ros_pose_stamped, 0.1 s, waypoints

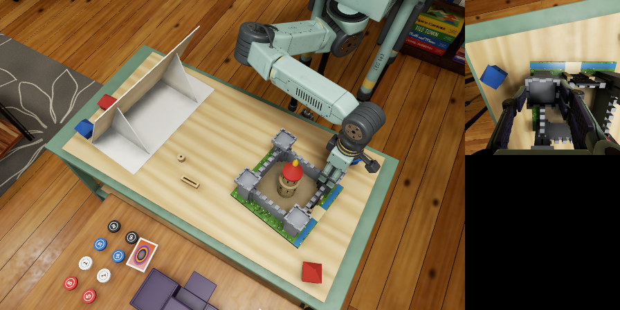R 627 229 125, 0 0 -100, 100 -5 0, 53. Base. Camera 1125 260 985, -38 -29 -88, -61 79 0
pose: {position: {x: 0.6274, y: 0.2291, z: 0.1252}, orientation: {x: 0.725, y: 0.689, z: 0.000, w: 0.002}}
gripper: {position: 0.0530}
base: {forward: 0.0000, left: 0.0000, turn_left: 0.000}

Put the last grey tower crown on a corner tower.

pose: {position: {x: 0.6274, y: 0.2291, z: 0.1251}, orientation: {x: 0.722, y: 0.692, z: -0.002, w: -0.002}}
gripper: {position: 0.0672}
base: {forward: -0.0004, left: -0.0003, turn_left: 0.000}
